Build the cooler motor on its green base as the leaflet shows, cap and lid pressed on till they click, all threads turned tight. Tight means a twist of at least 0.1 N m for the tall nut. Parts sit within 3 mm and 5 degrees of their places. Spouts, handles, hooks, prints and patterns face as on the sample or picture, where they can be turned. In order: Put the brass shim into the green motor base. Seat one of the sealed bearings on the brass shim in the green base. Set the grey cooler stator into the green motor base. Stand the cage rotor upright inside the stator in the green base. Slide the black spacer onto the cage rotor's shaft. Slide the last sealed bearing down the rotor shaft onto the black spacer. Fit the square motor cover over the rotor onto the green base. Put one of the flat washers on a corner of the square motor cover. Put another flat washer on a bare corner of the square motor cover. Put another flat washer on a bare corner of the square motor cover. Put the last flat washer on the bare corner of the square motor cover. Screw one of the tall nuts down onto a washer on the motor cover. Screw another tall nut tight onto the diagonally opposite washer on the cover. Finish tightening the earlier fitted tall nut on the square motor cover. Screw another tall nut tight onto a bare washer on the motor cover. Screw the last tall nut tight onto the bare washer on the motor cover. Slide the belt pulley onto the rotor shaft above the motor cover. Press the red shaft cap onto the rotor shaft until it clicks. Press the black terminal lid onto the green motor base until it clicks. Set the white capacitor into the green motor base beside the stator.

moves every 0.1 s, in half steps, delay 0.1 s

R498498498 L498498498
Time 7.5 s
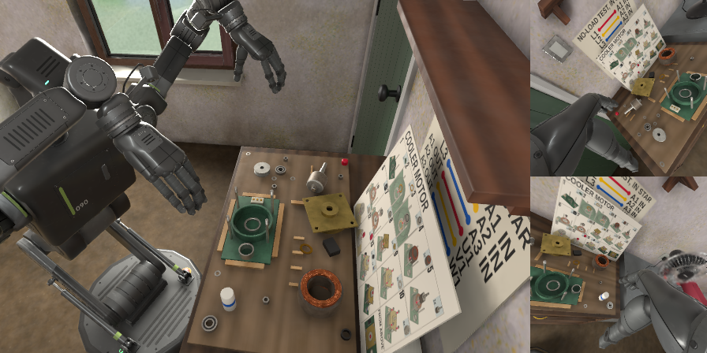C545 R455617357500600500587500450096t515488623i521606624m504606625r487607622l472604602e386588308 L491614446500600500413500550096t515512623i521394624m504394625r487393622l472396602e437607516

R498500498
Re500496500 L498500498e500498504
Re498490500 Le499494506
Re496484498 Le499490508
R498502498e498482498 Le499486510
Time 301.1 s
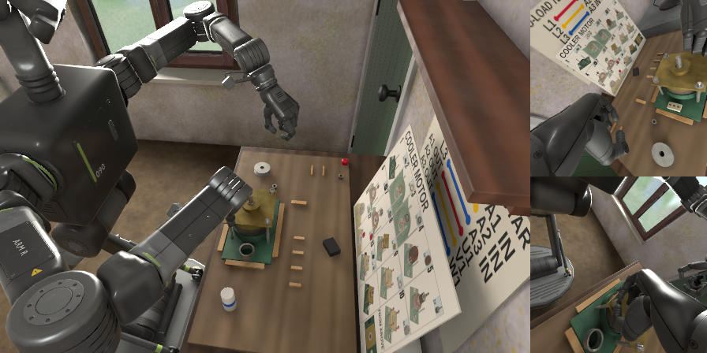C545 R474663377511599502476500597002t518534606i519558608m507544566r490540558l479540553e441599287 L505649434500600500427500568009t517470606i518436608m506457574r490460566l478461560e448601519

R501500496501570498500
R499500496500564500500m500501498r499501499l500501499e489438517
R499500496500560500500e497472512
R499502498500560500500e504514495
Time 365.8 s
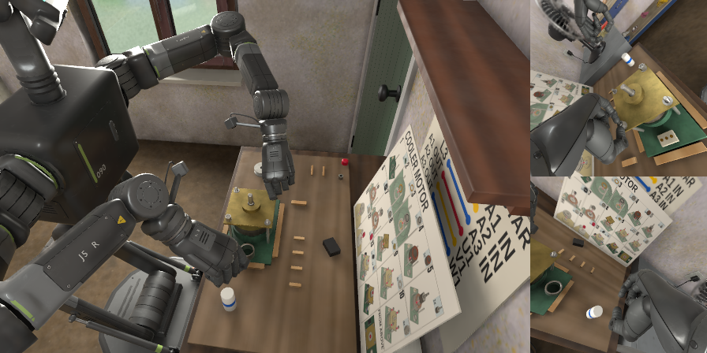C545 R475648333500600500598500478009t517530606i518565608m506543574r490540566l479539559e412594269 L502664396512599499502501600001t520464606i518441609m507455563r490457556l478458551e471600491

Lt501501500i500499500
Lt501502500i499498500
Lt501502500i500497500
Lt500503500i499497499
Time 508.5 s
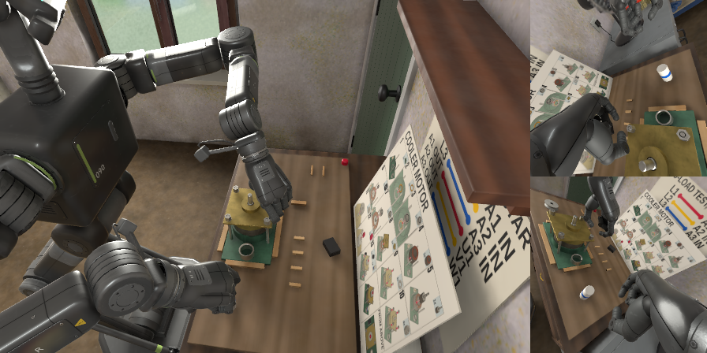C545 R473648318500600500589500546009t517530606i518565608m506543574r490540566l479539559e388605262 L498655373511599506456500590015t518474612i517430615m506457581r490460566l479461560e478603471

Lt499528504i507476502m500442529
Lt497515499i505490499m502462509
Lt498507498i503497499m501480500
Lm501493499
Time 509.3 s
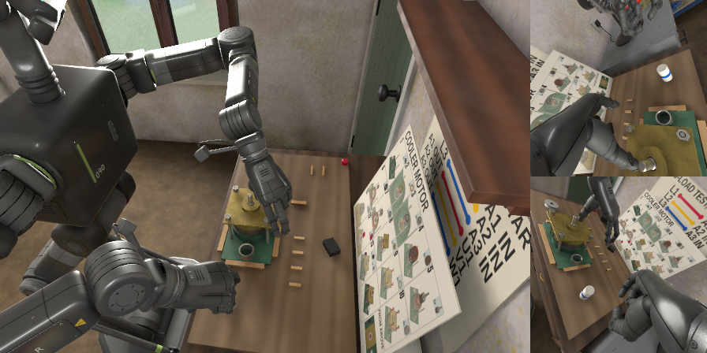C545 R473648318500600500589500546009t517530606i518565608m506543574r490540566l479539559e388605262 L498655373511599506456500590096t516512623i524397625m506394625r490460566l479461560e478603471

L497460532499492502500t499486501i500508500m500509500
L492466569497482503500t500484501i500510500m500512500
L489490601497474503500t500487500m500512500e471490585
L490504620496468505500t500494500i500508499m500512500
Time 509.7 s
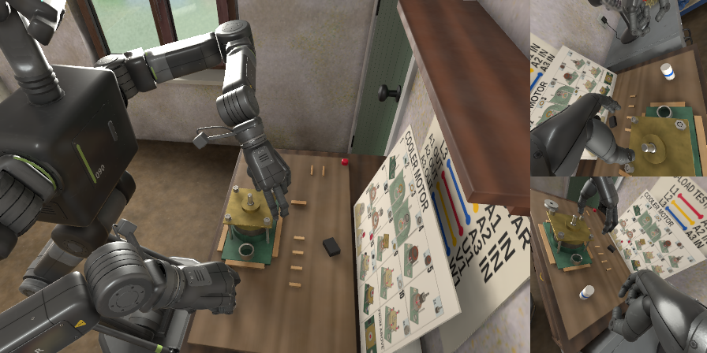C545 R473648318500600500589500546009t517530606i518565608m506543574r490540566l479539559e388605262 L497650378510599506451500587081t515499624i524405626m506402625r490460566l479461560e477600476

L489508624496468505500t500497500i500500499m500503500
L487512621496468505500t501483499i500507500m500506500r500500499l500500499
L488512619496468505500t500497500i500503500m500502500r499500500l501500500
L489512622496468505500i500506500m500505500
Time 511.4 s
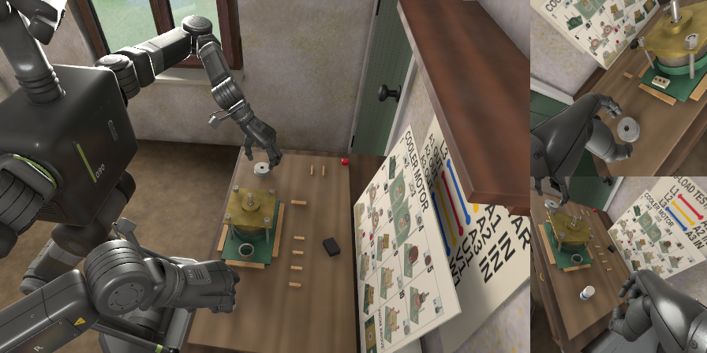C545 R473648318500600500589500546009t517530606i518565608m506543574r490540566l479539559e388605262 L491676440500600500411500547058t515490624i524417625m506416625r490460566l479461560e441614524

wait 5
L501500498
hold
hold
L502498501
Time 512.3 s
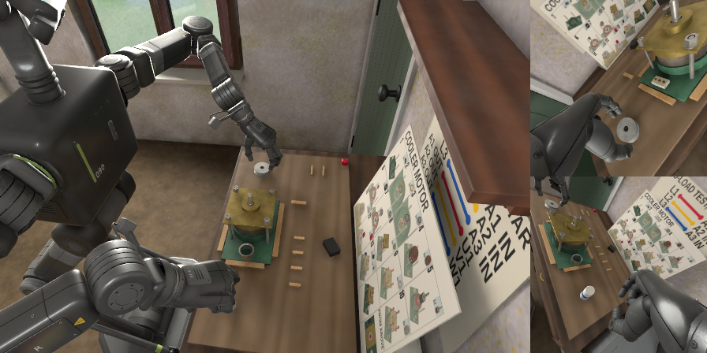C545 R473648318500600500589500546009t517530606i518565608m506543574r490540566l479539559e388605262 L492676440500600500412500547058t515490624i524417625m506416625r490460566l479461560e441614524

hold
hold
L500512500
L501526498
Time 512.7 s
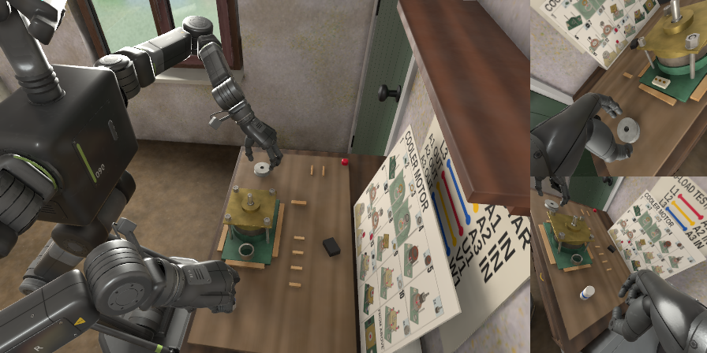C545 R473648318500600500589500546009t517530606i518565608m506543574r490540566l479539559e388605262 L492676440500600500412500547058t515490624i524417625m506416625r490460566l479461560e441614524

L500536500
L502530501
L502518501
L500506500
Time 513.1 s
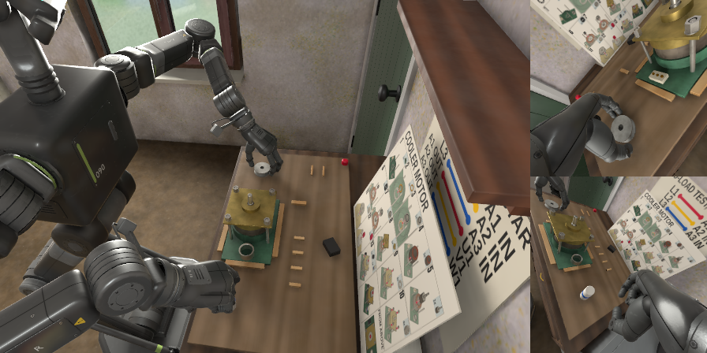C545 R473648318500600500589500546009t517530606i518565608m506543574r490540566l479539559e388605262 L492682439500600500412500547058t515490624i524417625m506416625r490460566l479461560e442616523

hold
hold
Lt500495500i500505500m500505500
hold
Lt500495500i500505500m500505500
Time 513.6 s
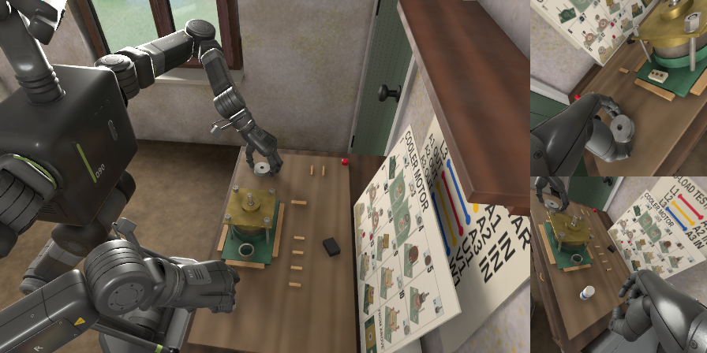C545 R473648318500600500589500546009t517530606i518565608m506543574r490540566l479539559e388605262 L492683439500600500412500547057t515489624i524418625m506417625r490460566l479461560e442617523

Lt500496500i500505500m500505500
Lt500496500i500505500m500505500
Lt500496500i500505500m500505500
Lt500496500i500504500m500505500
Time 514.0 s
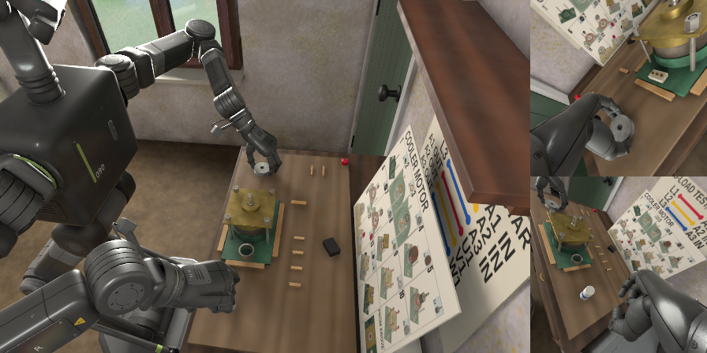C545 R473648318500600500589500546009t517530606i518565608m506543574r490540566l479539559e388605262 L492683439500600500412500547043t515483624i524425625m506425625r490460566l479461560e442617523

Lt500501500i500499500m500505500
Lt500494499i500502499m500502499
Lt501480496i499509498m500508497r500500498l500500498
Lt503467491i498516497m500513495r500500497l500500497
Lt503466489i498517496m499516494
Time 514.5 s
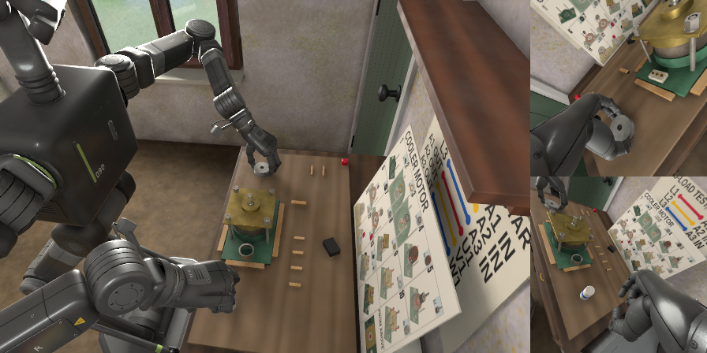C545 R473648318500600500589500546009t517530606i518565608m506543574r490540566l479539559e388605262 L492683439500600500412500547039t515481624i524427625m506427625r490460566l479461559e442617523

Lt503466489i498517496m499518494r500500497l501500497
Lr500500497
L500496500m500519493l501499498
L500490500r500500497l500500498
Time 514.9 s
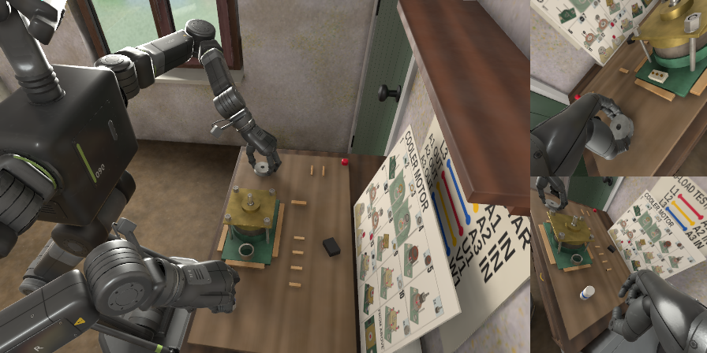C545 R473648318500600500589500546009t517530606i518565608m506543574r490540566l479539559e388605262 L492683439500600500412500547036t516479624i524428625m505427625r490460562l479461556e442617523

L500480500
L499470502i498517496r500499497l500500498
L500470500
L500480500
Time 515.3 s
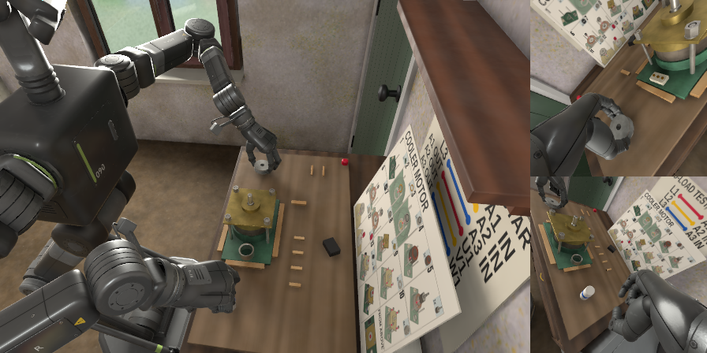C545 R473648318500600500589500546009t517530606i518565608m506543574r490540566l479539559e388605262 L492680439500600500412500547036t515479624i524428625m506427625r491460559l479461554e442616523

L500494500t502467489r499499498l500499499
hold
hold
Lr500498499l500499499
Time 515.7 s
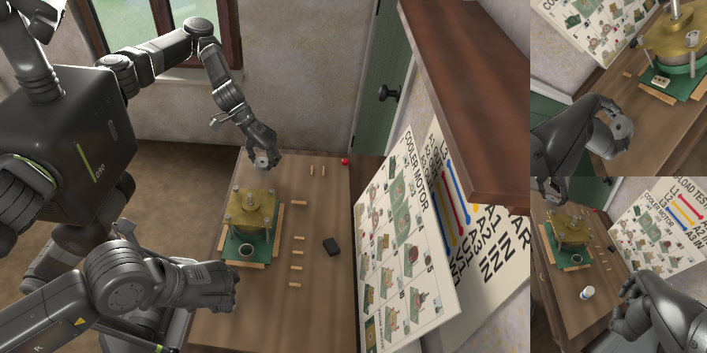C545 R473648318500600500589500546009t517530606i518565608m506543574r490540566l479539559e388605262 L492677439500600500411500547036t514479624i524429625m506427625r490459557l479460552e442615524

L500494500
L500474494
L497452480
L495438453501500498500e538476476
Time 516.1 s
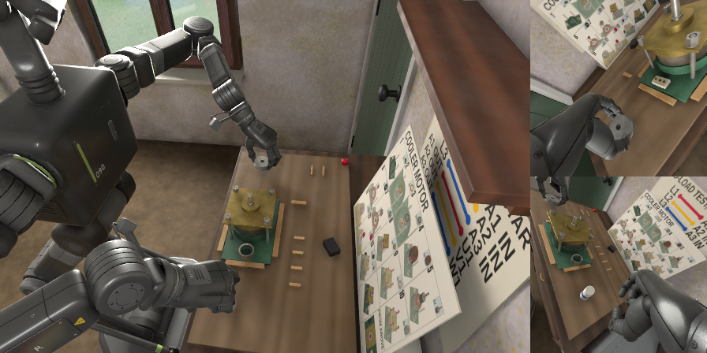C545 R473648318500600500589500546009t517530606i518565608m506543574r490540566l479539559e388605262 L492676439500600500411500546036t514479624i524429625m506427625r490457556l478459551e442614523

L491436424e567470451
L491436403503500497500e587468432
Re500500500 L488438399e587466417
L489440397503500497500e583460408
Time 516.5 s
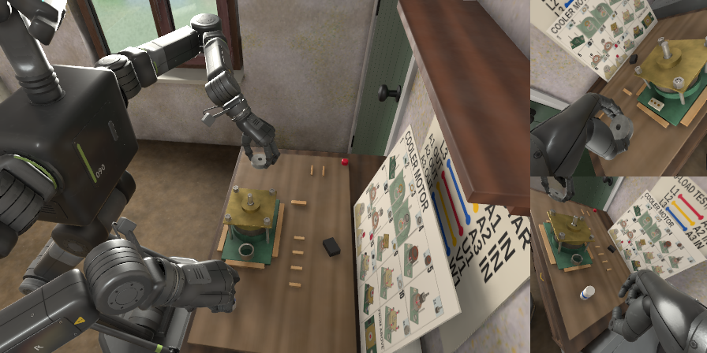C545 R473648318500600500589500546009t517530606i518565608m506543574r490540566l479539559e388606262 L491664426501600501411501546036t514479624i524429625m506427625r490457556l478459551e453609515

L490438399t505467489
L487444402502500499500
L488440400501500498500
L489446403501500496500
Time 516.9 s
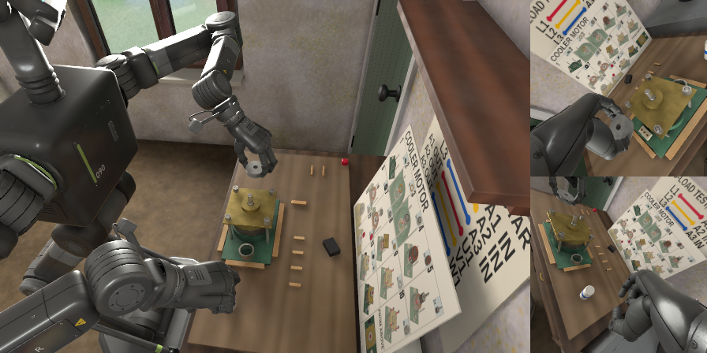C545 R473648318500600500589500546009t517530606i518565608m506543574r490540566l479539559e388606262 L489652406503600503411501546036t515479624i524429625m506427625r490457556l478459551e468601496

L489456409501500496500e533460401
L492484435
L496512465
L498522491
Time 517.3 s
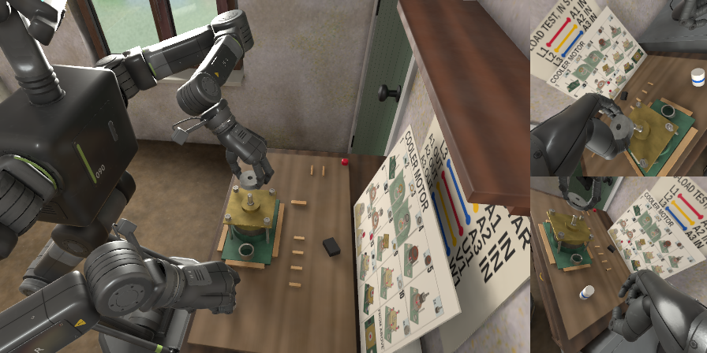C545 R473648317500600500589500546009t517530606i518565608m506543574r490540566l479539559e388605262 L487644388505600504412502547036t515479624i524428625m506427625r490457556l478459551e475594477

L498512499
L498504501
L498502499
hold
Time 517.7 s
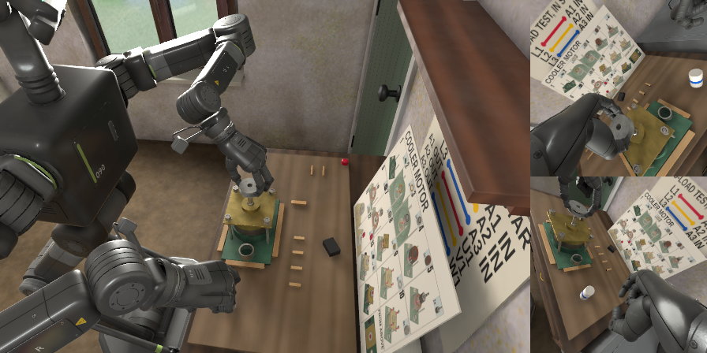C545 R473648318500600500589500546009t517530606i518565608m506543574r490540566l479539559e388605262 L487647386505600504411502546036t515479624i524428625m506427625r490457556l478459551e476596474

hold
hold
hold
hold
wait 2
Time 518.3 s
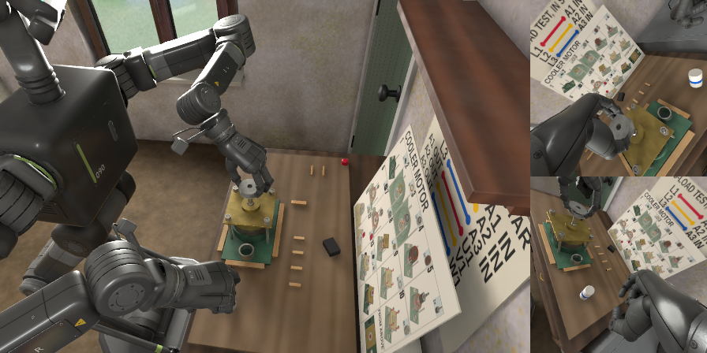C545 R473648318500600500589500546009t517530606i518565608m506543574r490540566l479539559e388605262 L487648386505600504412502547036t515479624i524428625m506427625r490457556l478459551e476596474

hold
L497498503
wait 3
L498508501501500498500t503468489i498518495
L498518501501500496500
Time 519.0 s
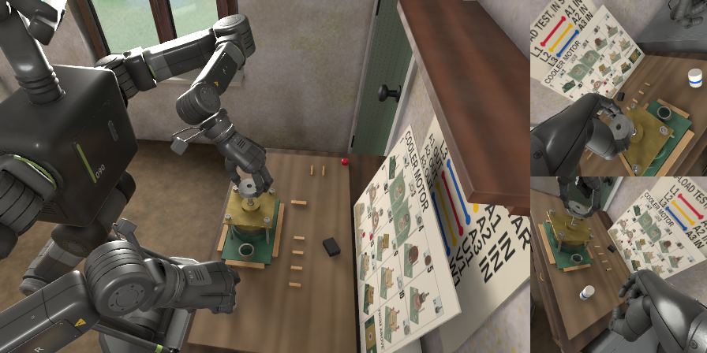C545 R473648318500600500589500546009t517530606i518565608m506543574r490540566l479539559e388605262 L486648386505600504411503546036t515479624i524428625m506427625r490457556l478459551e476596474

L498524501
L498518501
hold
L499504504
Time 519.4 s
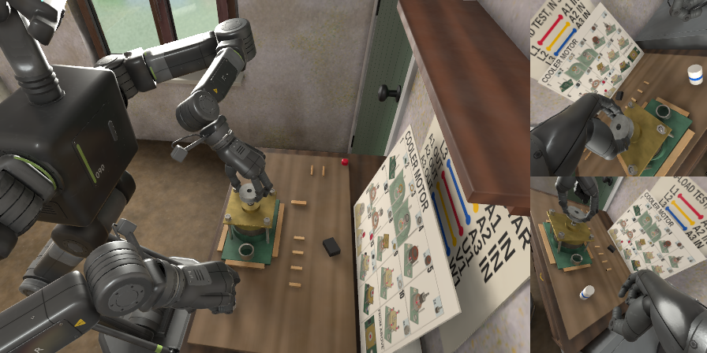C545 R473648318500600500589500546009t517530606i518565608m506543574r490540566l479539559e388605262 L486651386506600504412504547036t515478624i524429625m506427625r490457556l478459551e477598474

hold
hold
hold
L499508504
L499518504
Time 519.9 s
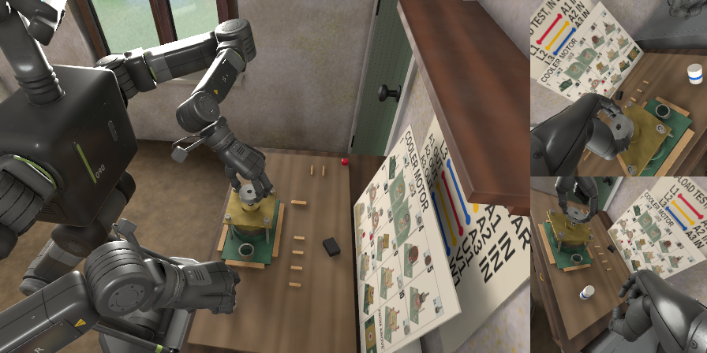C545 R473648318500600500589500546009t517530606i518565608m506543574r490540566l479539559e388605262 L486652386506600504412504547036t515478624i524429625m506427625r490457556l478459551e477599474

L499524504
L499532504
L499536504
L499536504
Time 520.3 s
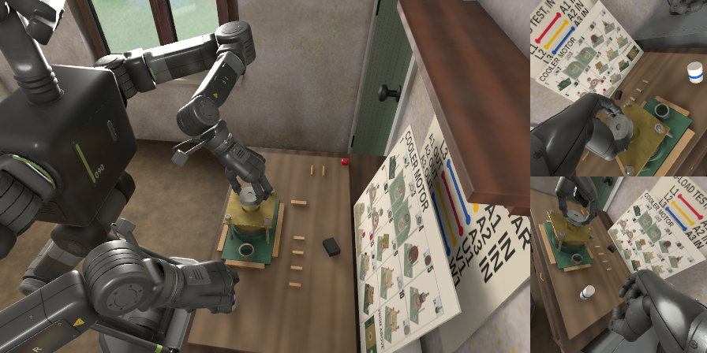C545 R473648318500600500589500546009t517530606i518565608m506543574r490540566l479539559e388605262 L486655386507600504412505546036t515478623i524429625m506427625r490457556l478459551e477601474

L499536504
L499534504
Lt504467489i498516496m500518494
hold
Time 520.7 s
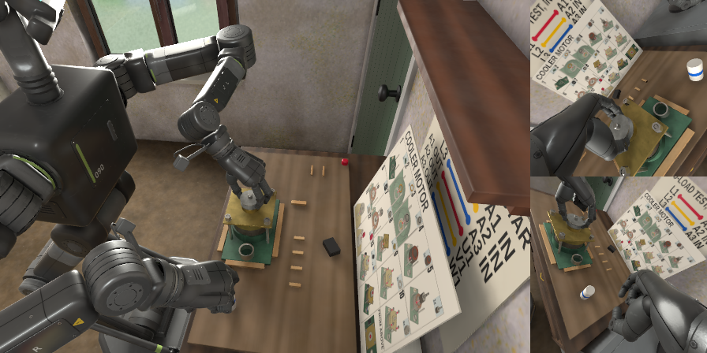C545 R473648318500600500589500546009t517530606i518565608m506543574r490540566l479539559e388605262 L486658385508600503412506546035t514479623i524429625m506427625r490457556l478459551e478603473

L499514504e501496498
L499502504
L499500504
hold
